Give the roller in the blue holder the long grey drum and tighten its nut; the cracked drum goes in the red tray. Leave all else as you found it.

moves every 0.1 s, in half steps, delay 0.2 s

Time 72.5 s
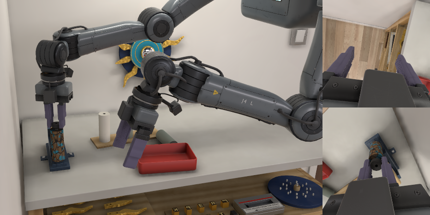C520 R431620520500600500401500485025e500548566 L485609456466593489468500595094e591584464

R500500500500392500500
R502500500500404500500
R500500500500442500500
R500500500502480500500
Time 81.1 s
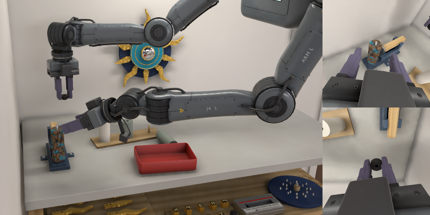C520 R426615570500600500412500453025e504559586 L442617516417545532536500593064e575580481

hold
hold
L490508502500500500496e486496490
L481516508e470490483
L469524510
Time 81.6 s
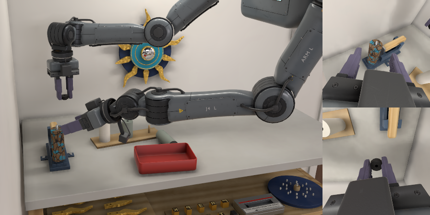C520 R426615570500600500412500453025e504559586 L442617516417545532536500593064e574580481

R500500500 L464530513
L466528514
L470522512e454474502
L473518509e457474496
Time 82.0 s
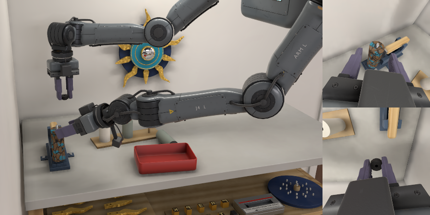C520 R426615570500600500412500453025e504559586 L436622519417545532536500593060e567576480

L479516506e464476501
L489510504
hold
hold
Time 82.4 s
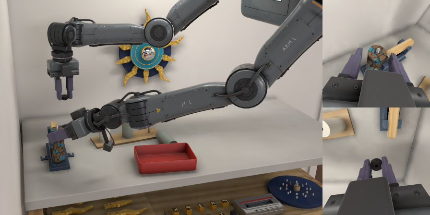C520 R426615570500600500412500453025e504559585 L430627521417545532536500593060e558571481

L500498500500500500460
L500498500500500500460
L500500502500500500460
hold
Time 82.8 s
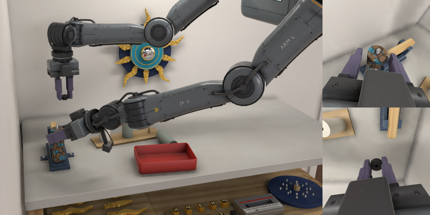C520 R426615570500600500412500453025e504559586 L429627521417545532536500593060e557570481

L500500500500500500460
L500500500500500500470
hold
hold
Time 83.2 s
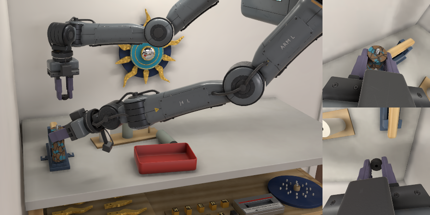C520 R426615570500600500412500453025e504559586 L429627521417545532536500593037e557570481

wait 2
L500482500
L498462500
L498440500
L500422498
L500408498
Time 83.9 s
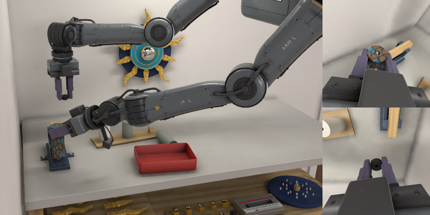C520 R426615570500600500412500453025e504559586 L429623521417545532536500593036e558571481

L500404500
L500402502
L504408501498502500500
L519436503488512500500
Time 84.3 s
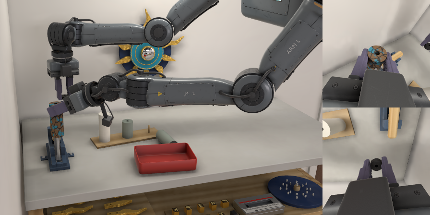C520 R426615570500600500412500453025e504559586 L430602521417545532536500593036e562574479

L534466506476524502500
L544492508466534504500
L550508509462538503500
L555514510460540503500
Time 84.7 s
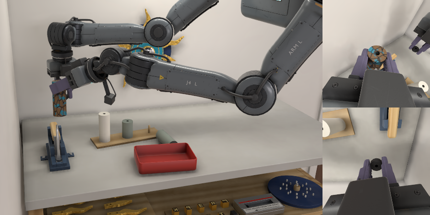C520 R426615570500600500412500453025e504559586 L435590522421549536547512587036e563575473

L555516510460540503500
L557516510460540503500
L556516508460540503500
L556518508460540503500
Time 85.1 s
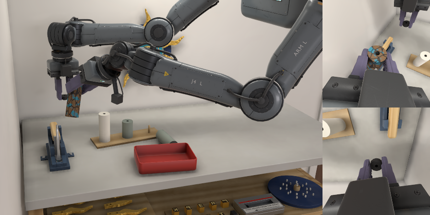C520 R426615570500600500412500453025e504559586 L445592524429558541567534566036e564575466

L556520508460540503500
L556520506460540501500
L556524506460540501500
L554524506460540503500
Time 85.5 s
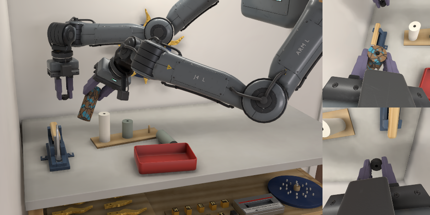C520 R426615570500600500412500453025e504559586 L460596525441570541581553526036e563573458

L556528506460540503500
L558530506460538503500
L562534505460538503500
L564538505460540501500
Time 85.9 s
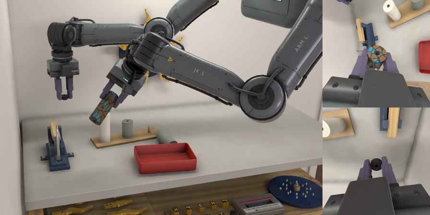C520 R426615570500600500412500453025e504559586 L470601527450579535582557489036e562571455

L566542504460538501500
L564544505460538503500
L566548504460538503500
L566550504460538503500
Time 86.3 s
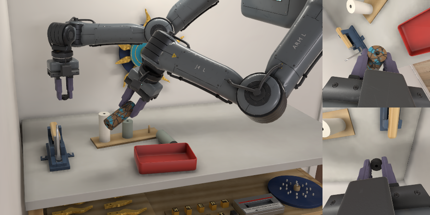C520 R426615570500600500412500453025e504559586 L486611528457588521569547445036e561570453

L564550505460538503500
L564550505460538503500
L562548505460538503500
L556544504464534503500e504508520
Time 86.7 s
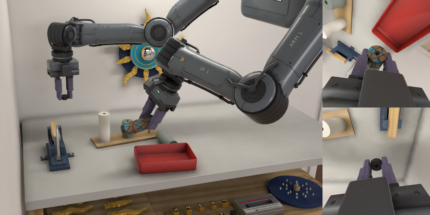C520 R426615570500600500412500453025e504559586 L499620528458591508550530419036e561570454

L547538504470528501500e513514518
L537528501478522500500e512510512
L523516502486514501500e503504508
L510508500494506501500e499502504
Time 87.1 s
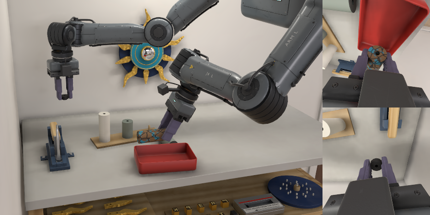C520 R426615570500600500412500453025e504559586 L512631529456590493525504403036e562572458

L502502500498502500500e498502502
Le500502502
hold
L500502502
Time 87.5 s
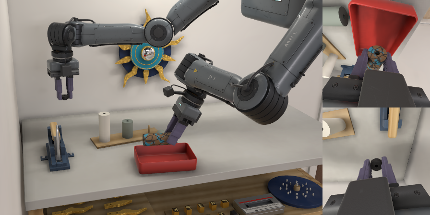C520 R426615570500600500412500453025e504559586 L514633529456589491520500402036e561572458

L500512502
L500524502
L498538500
L500548500
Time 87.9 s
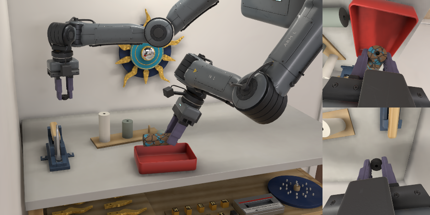C520 R426615570500600500412500453025e504559585 L514635529456589491520500402036e559570458

L500544498
L500536498
L500528500
L500522500500500500520
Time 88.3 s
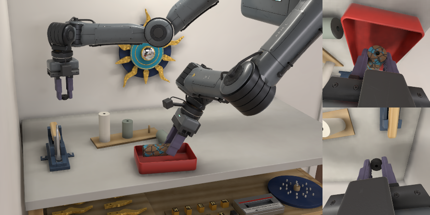C520 R426615570500600500412500453025e504559585 L514643529456589491520500402036e553565457

L500512502
hold
hold
hold
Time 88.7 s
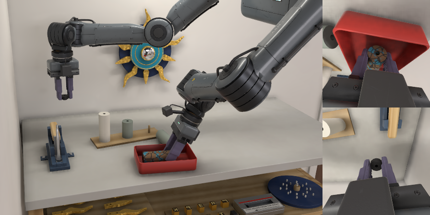C520 R426615570500600500412500453025e504559585 L514648529456589491520500402036e551564458

hold
hold
hold
hold
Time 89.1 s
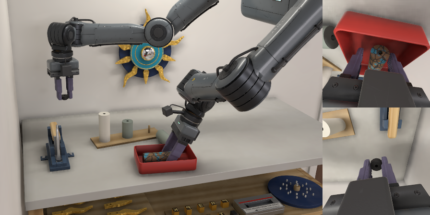C520 R426615570500600500412500453025e504559585 L514648529456589491520500402056e551564458

L502484500
L506466501
L511444502
L511428506500498500509
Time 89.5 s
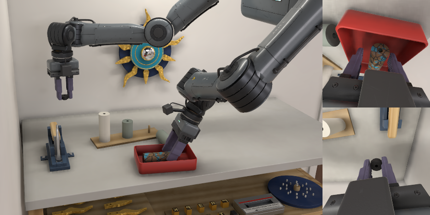C520 R426615570500600500412500453025e504559585 L515646529456589491520500402056e551564458

L508432513506490497500e584564527
L505448517513480494500e597562541
L505470515519468490500e591550542
L504486513524460487500e574536539
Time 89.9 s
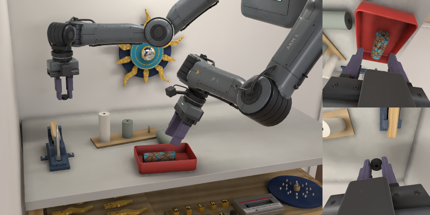C520 R426615570500600500412500453025e504559586 L517632532458590492525503403062e564574460

L505494515528456487500e558526538
L504494522528454487500e546518540
L502496524528454487500
L502498524528456487500
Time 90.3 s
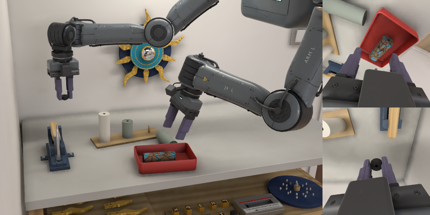C520 R426615570500600500412500453025e504559585 L518628535470595500557518420065e584583471

L500500522528456487500
L500500524528456487500
L501502526528456487500
L501504526528456487500
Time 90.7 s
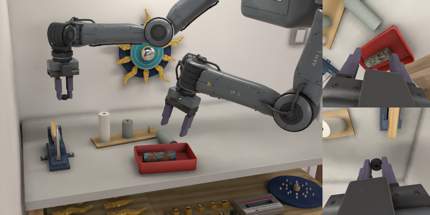C520 R426615570500600500412500453025e504559586 L518628541479597512582524449065e591585479

L500504524528456487500
L500504524528456487500
L500506524528456487500
L498508525530456486500
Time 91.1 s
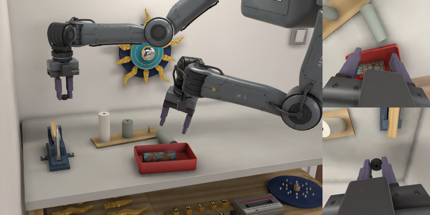C520 R426615570500600500412500453025e504559586 L518629546482595524595523480065e595585483

L498508525530456486500
L498508523528456487500
L498506521524462487500
L497504519521468490500e518500509
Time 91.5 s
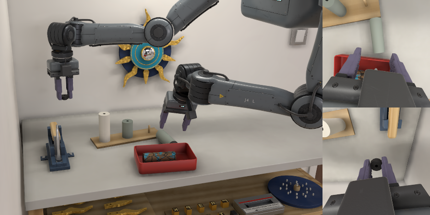C520 R426615570500600500412500453025e504559586 L518631551482590539598512518065e602585486

L499504514515476493500
L499504506509484494500
L501502504506492497500
L498500502
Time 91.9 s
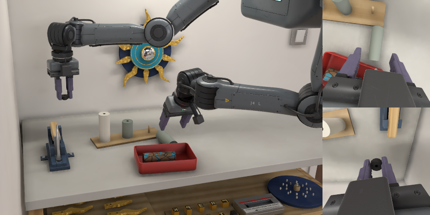C520 R426615570500600500412500453025e504559586 L518632555479586547592501540065e607585489

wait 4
L502500500
hold
L502500502
hold
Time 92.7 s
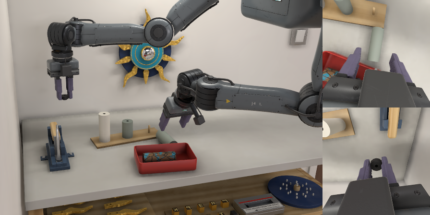C520 R426615570500600500412500453025e504559585 L517632555478585548591500542065e607585489

hold
hold
L498514502500498500494
L497530505
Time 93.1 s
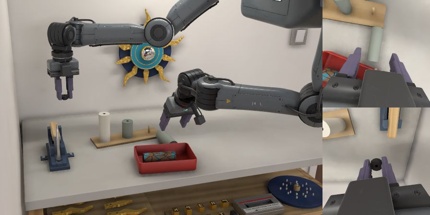C520 R426615570500600500412500453025e504559585 L518632555478585548591500542065e608585489

L495542507
L494548509
L496548509
L497542507
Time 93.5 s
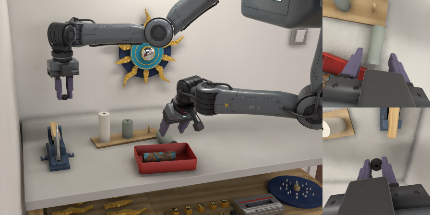C520 R426615570500600500412500453025e504559585 L517640557478585547591500543059e605585486

L497536507
L497530505
L496518503
L500506502
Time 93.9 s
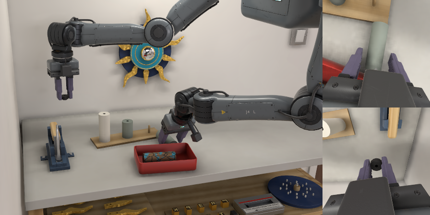C520 R426615570500600500412500453025e504559585 L516648558478585547591500543059e602586485

hold
L502500500500500500460
L500500500500500500460
L500500500500500500460
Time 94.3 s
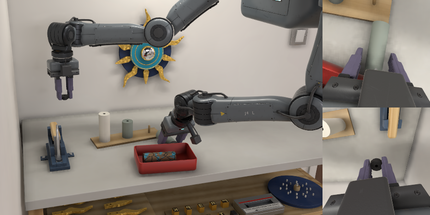C520 R426615570500600500412500453025e504559585 L516649558478585547591500543059e601586485

hold
L500500500500500500460
L500500500500500500472
hold
hold
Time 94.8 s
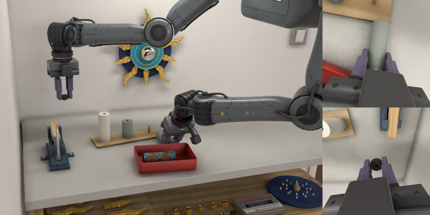C520 R426615570500600500412500453025e504559585 L516649558478585547590500543036e601586485

L500482500
L500462500
L496438501
L493424497500502500500
L484428493493508505500
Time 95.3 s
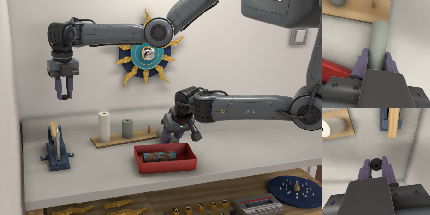C520 R426615570500600500412500453025e504559585 L516646558478585547590500543036e602586485

L475440488486516513500
L467450484479528520500
L462458481472536525500
L455462478471538528500
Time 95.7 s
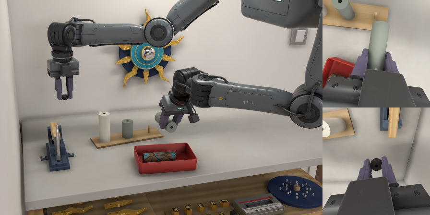C520 R426615570500600500412500453025e504559585 L513631557477587544593506537036e601585487

L453462476471540530500
L451460476471540530500
L451460476469538528500
L451462476469538528500
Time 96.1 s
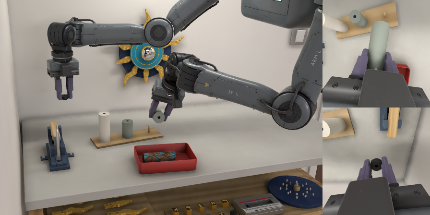C520 R426615570500600500412500453025e504559585 L504622552469589533595531505036e588584480

L451464476471538528500
L449464477471540528500
L449466479471540528500
L451468478471538528500
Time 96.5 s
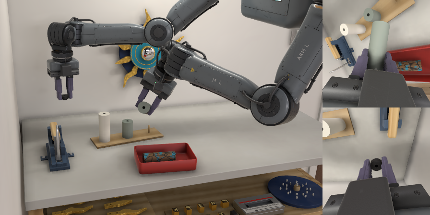C520 R426615570500600500412500453025e504559585 L491612546456587521580549465036e569578469

L449470479471538528500
L440470474471538530500
L429468468471538530500
L425470467471538528500
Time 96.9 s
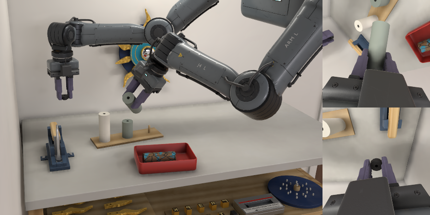C520 R426615570500600500412500453025e504559585 L480606542443581517553551432036e553566457

L425474469469540528500
L428478471469540528500
L428482471471538528500
L430484472472538527500
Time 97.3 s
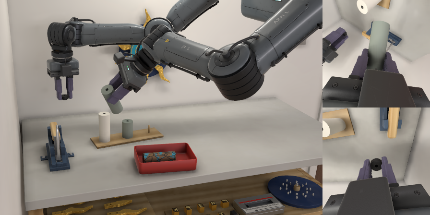C520 R426615570500600500412500453025e504559585 L466600536433572517523543413036e543552449

L434486473472536527500
L436490473476530523500
L436496473479526520500
L432500474483524517500
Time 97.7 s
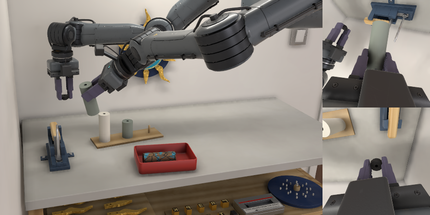C520 R426615570500600500412500453025e504559585 L448597529424560523486520403036e534534443

L432502472484522515500
L443502476486518513500
L460504483490512510500
L480502493495506505500
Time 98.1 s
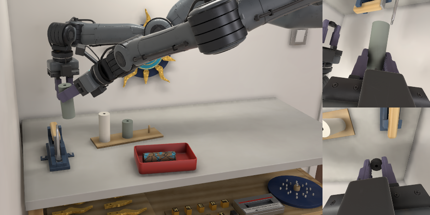C520 R426615570500600500412500453025e504559585 L433597523421554530467504406036e531529445

hold
hold
hold
L500502498
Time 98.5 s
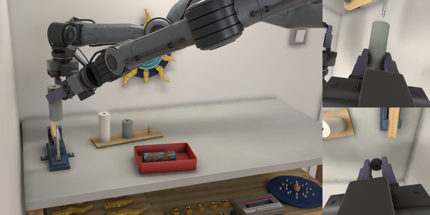C520 R426615570500600500412500453025e504559585 L430597521421552531463500407036e531529446

L500506498
L500510498
L500512500
L500510500
L500510500
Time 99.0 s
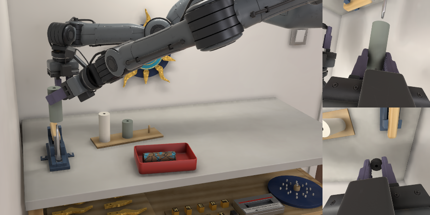C520 R426615570500600500412500453025e504559585 L430599521421553531464500407036e531530447

L500510500
L500510502
L500508502
L500510500
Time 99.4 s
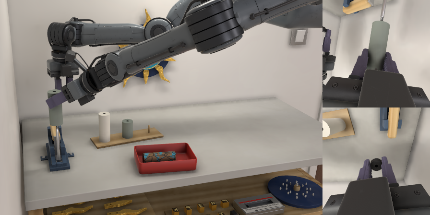C520 R426615570500600500412500453025e504559585 L430601521421553531464500407036e531531448

L500510498
L500510500
L500510500
L500510500
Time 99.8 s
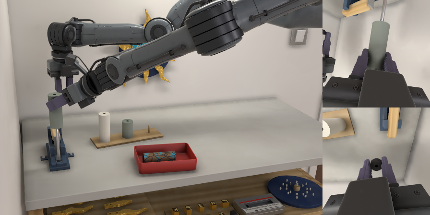C520 R426615570500600500412500453025e504559585 L430603521421553531464500407036e531532448

L498508500
L498508500
L500506500
hold
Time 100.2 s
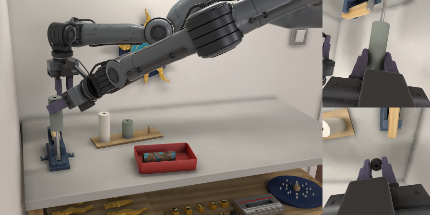C520 R426615570500600500412500453025e504559585 L429606521421553531464500407036e531534450

L500502500
hold
hold
L500512500
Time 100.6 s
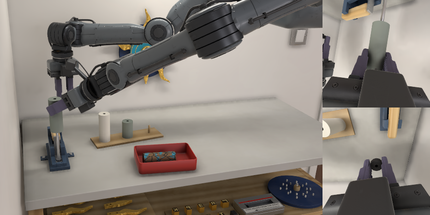C520 R426615570500600500412500453025e504559585 L429606521421552531464500407036e532534450

L500526500
L500542502
L500554500
L502562500
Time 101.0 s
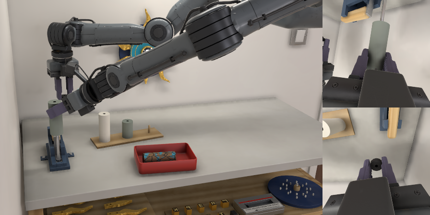C520 R426615570500600500412500453025e504559585 L429610521421553531463500407036e532537453

L500560500
L500552500
L500540500
L500528500
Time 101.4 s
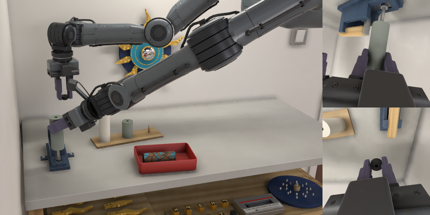C520 R426615570500600500412500453025e504559585 L429624521421553531463500407036e534545461

L500522500498500500522
L500512500
L500504500
hold
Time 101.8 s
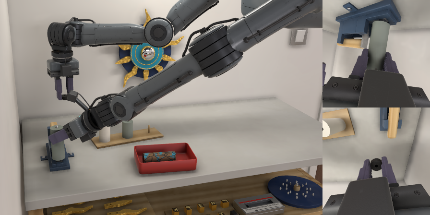C520 R426615570500600500412500453025e504559585 L429630521421553531463499407036e536548466

hold
hold
hold
hold
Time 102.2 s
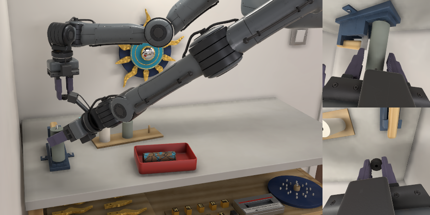C520 R426615570500600500412500453025e504559585 L429630521421553531463499407058e536548466

hold
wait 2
L509490496
R502498498 L523476492
R503492483 L536460483
